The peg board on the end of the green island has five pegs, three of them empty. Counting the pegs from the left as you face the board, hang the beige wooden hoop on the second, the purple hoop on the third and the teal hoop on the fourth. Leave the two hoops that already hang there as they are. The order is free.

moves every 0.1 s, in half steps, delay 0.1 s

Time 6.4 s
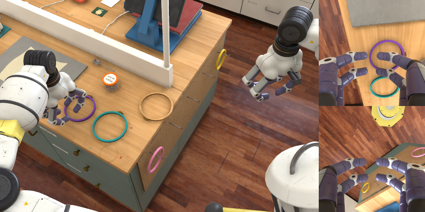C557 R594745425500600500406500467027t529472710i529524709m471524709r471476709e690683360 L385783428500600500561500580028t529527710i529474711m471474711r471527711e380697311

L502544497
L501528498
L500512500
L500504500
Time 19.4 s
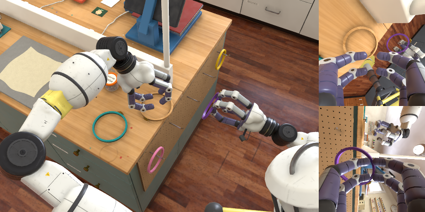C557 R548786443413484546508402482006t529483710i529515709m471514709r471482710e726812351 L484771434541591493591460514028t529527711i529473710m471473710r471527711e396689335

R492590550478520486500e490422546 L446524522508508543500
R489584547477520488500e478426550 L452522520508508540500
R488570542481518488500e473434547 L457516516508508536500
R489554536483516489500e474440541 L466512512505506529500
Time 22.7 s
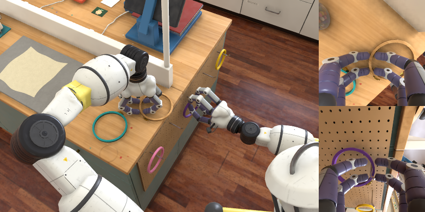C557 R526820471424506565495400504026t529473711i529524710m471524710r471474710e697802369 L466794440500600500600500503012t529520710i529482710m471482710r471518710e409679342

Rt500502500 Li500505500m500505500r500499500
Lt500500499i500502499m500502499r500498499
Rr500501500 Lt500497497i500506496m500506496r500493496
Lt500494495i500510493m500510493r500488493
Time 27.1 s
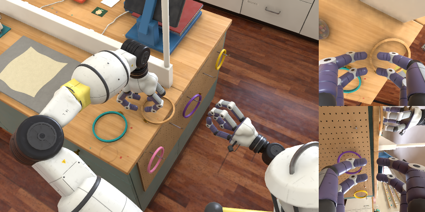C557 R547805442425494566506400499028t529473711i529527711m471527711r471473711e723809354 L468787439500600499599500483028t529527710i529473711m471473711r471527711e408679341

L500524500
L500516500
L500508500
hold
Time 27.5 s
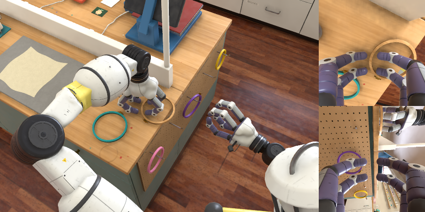C557 R547805442425494566506400499028t529473711i529527711m471527711r471473711e723809354 L468793439500600500599500483028t529527710i529473711m471473711r471527711e408681342

hold
hold
Lt500493500i500505500m500505500r500495500
hold
Li500505500m500505500r500495500
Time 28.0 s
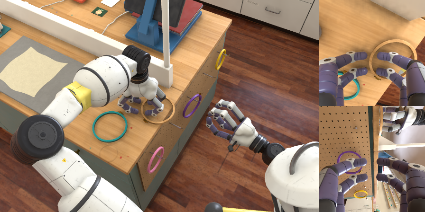C557 R547805442425494566506400498028t529473711i529527711m471527711r471473711e723809354 L468793439500600500599500483026t529526710i529474711m471474711r471526711e408681342

Lt500497500i500505500m500505500r500495500
Lt500498500i500505500m500505500r500495500
Lt500497500i500505500m500505500r500495500
Lt500497500i500505500m500505500r500495500
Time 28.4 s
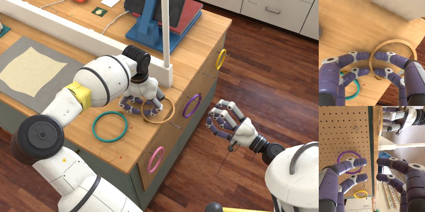C557 R547805442425494566506400499028t529473711i529527711m471527711r471473711e723809354 L468793439500600500599500483013t529520711i529481711m471481711r471520711e408681342

Lt500496500i500505500m500505500r500495500
Lt500496500i500501500m500505500r500499500
Lt500500499i500503498m500503498r500497498
Lt500497497i500507495m500507495r500492495
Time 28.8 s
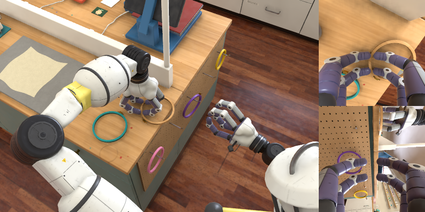C557 R547805442425494566506400498028t529473711i529527711m471527711r471473711e723809354 L468793439500600500599500483007t529517711i529484711m471484712r471516711e408681342

Lt500495496i500512493m500511493r500487493
Lt500493496m500512493r500487493
hold
L500492500
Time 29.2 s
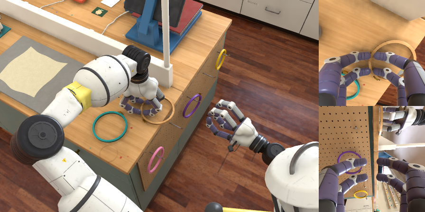C557 R547805442425494566506400499028t529473711i529527711m471527711r471473711e723809354 L468793439500600500599500483007t529517710i529484710m471485711r471516711e408681342

L500478500
R496492495503500502500 L501462498499500497500
R490480489508500503500 L502450497495500492500
R482464479514500504500 L504448493490498486500
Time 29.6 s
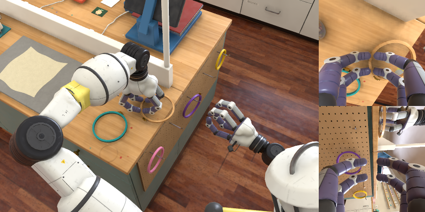C557 R546804441425493565507400497028t529473711i529527711m471527711r471473711e723810353 L468788439501600500599499483007t529517710i529485710m471485711r471516711e407680341

R475442468522500507500e476540490 L508450491484498480500
R469428455529500511500e466554483 L518456483478498474500
R469418445532500513500 L524462477474498470500
R472416440534502514500 L534472472475498468500
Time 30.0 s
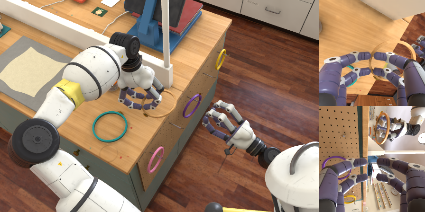C557 R541791434425479563511402481028t529473711i529527711m471527711r471473711e719816352 L471778436516598489597482485007t529517710i529485710m471485711r471516711e405682340

R474416432534502514500e453570473 L543478466474498467500
R478418427534504514500e452564475 L550486458473498469500
R477418424533504516500e449560475 L558490456471496467500
R475424420533504516500e443558478 L565494449472496466500
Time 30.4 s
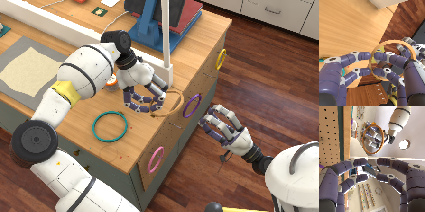C557 R536774419429460557518410460028t529473711i529527711m471527711r471473711e711827349 L481773427537589473591460492007t529517710i529485710m471485711r471516711e402689342

R470430420533504516500e437550484 L570496445472498466500
R465440424528504515500e435544487 L567502446474498467500
R462446429525504513500e432534492 L566498452476498471500
R467462444519504512500e443524497 L551498461482498477500
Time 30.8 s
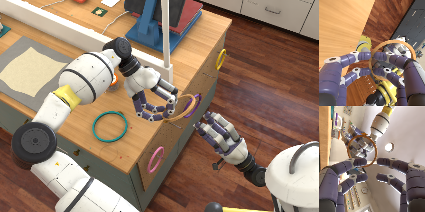C557 R530759404435443550523422442028t529473711i529527711m471527711r471473711e700836346 L496771416555573459581441502007t529517710i529485710m471485711r471516711e399696345

R473478464514502509500e460514500 L533498474487498483500
R486490481 L519498486491500487500
hold
hold
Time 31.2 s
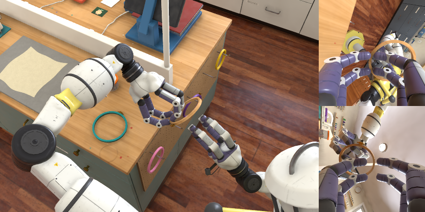C557 R526754397438437547525428436028t529473711i529527711m471527711r471473711e691839346 L502770411562564454574433507007t529517710i529485710m471485711r471516711e397700346

R500500500
hold
hold
R485486509
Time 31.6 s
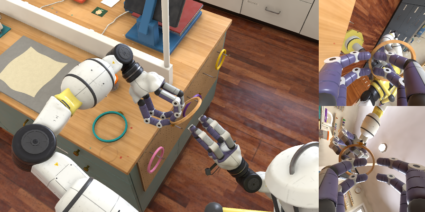C557 R526754397438437546526428436028t529473711i529527711m471527711r471473711e691839346 L502771411562563454574433507007t529517710i529485710m471485711r471516711e397701346

R472472518
R463460524
R466466524
R474472522
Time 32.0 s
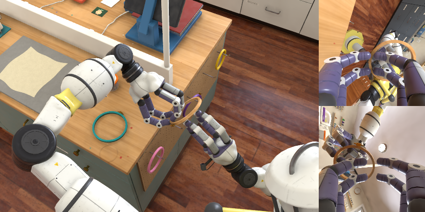C557 R520749400438436546526428435028t529473711i529527711m471527711r471473711e685837349 L502771411562563454574433507007t529517710i529485710m471485711r471516711e397701346

R481480514e482484517
L501500498500498500500
R497498501
hold
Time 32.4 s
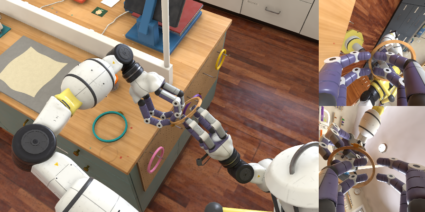C557 R517745403438436546526428435028t529473711i529527711m471527711r471473711e681834352 L503771411562563454574433508007t529517710i529485710m471485711r471516711e397701346

hold
Rt500505500i500495500m500495500r500505500
hold
Ri500495500m500495500r500505500
Rt500503500i500495500m500495500r500505500
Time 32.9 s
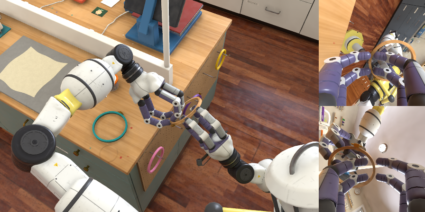C557 R517745403438437546526428436021t529477711i529524711m471524711r471476711e681834352 L503771411562563454574433508007t529517710i529485710m471485711r471516711e396701345

Rt500503500i500495500m500495500r500505500
Rt500503500i500495500m500495500r500505500
Rt500504500i500495500m500495500r500505500
Rt500504500i500495500m500500499r500505500
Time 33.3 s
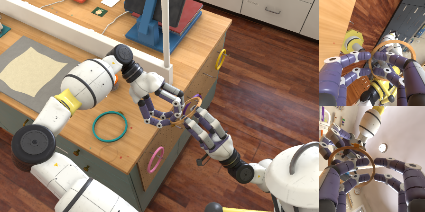C557 R517745403438437546526428436012t529481711i529518711m471518711r471482711e681834352 L503771411562563454574433508007t529517710i529485710m471485711r471516711e396701345

Rt500504500i500495500m500500499r500500499
Rt500500499i500498499m500496498r500503498
Rt500503496i500493495m500491496r500507495
Rt500506495i500489493m500487494r500512494
Ri500488493m500487494r500514493 L500500500
hold
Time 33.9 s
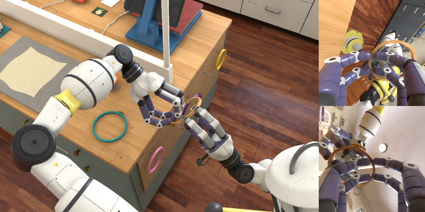C557 R517745403438437546526428436007t529483710i529515711m471517710r471483711e681834352 L503771411562563454574433508007t529517710i529484710m471484711r471516711e396701345

hold
Lt500497498i500506498m500506497r500493497
Lt500499500i500501500m500501500r500499500
Lt500502500i500498500m500498500r500502500
Lt500505500i500495500m500495500r500505500
Lt500512501i500488499m500488499r500511499
Lt500508500i500489500
Li500493500m500493500r500506500
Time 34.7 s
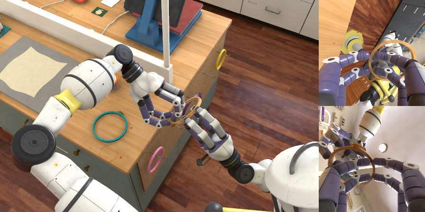C557 R517745403438437546526428436006t529483710i529515711m471517711r471483711e681834352 L503771411562563454574433508017t529523711i529480710m471480711r471521711e396701345

Lm500498500
hold
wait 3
R504502498 L495496504
R510510495 L486486510502500501500
